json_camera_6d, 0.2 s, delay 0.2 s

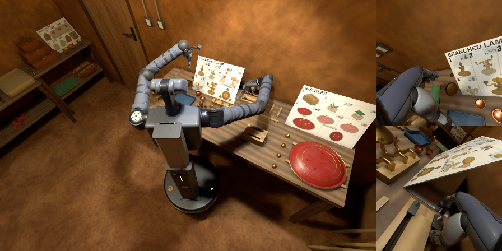R 498 -275 1506, 5 55 83, -82 -45 35, 44, tips 15 17 124, 24 76 126, 6 76 125, -10 40 66, -22 39 60. L 13 -478 1365, 12 59 80, -6 81 -59, 96, tips 15 12 123, 21 -106 124, 4 -106 125, -13 -107 122, -28 -104 102. Base. Camera 1165, -12 -59 -80
{"right": {"position": [0.498, -0.275, 1.506], "rotation": [-0.565, 0.702, -0.433, -0.823, -0.450, 0.346], "gripper": 0.044, "thumb": [0.015, 0.017, 0.124], "index": [0.024, 0.076, 0.126], "middle": [0.006, 0.076, 0.125], "ring": [-0.010, 0.040, 0.066], "little": [-0.022, 0.039, 0.060]}, "left": {"position": [0.013, -0.478, 1.365], "rotation": [0.991, -0.025, -0.132, -0.058, 0.808, -0.587], "gripper": 0.096, "thumb": [0.015, 0.012, 0.123], "index": [0.021, -0.106, 0.124], "middle": [0.004, -0.106, 0.125], "ring": [-0.013, -0.107, 0.122], "little": [-0.028, -0.104, 0.102]}, "base": [0.000, 0.000, 0.000]}

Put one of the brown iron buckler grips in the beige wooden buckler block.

{"right": {"position": [0.498, -0.272, 1.510], "rotation": [-0.565, 0.702, -0.433, -0.824, -0.449, 0.346], "gripper": 0.043, "thumb": [0.015, 0.017, 0.124], "index": [0.024, 0.075, 0.126], "middle": [0.006, 0.075, 0.125], "ring": [-0.010, 0.040, 0.066], "little": [-0.022, 0.039, 0.060]}, "left": {"position": [0.013, -0.478, 1.365], "rotation": [0.991, -0.025, -0.132, -0.058, 0.808, -0.586], "gripper": 0.096, "thumb": [0.015, 0.012, 0.123], "index": [0.021, -0.106, 0.124], "middle": [0.004, -0.106, 0.125], "ring": [-0.013, -0.107, 0.122], "little": [-0.028, -0.104, 0.102]}, "base": [0.000, 0.000, 0.000]}
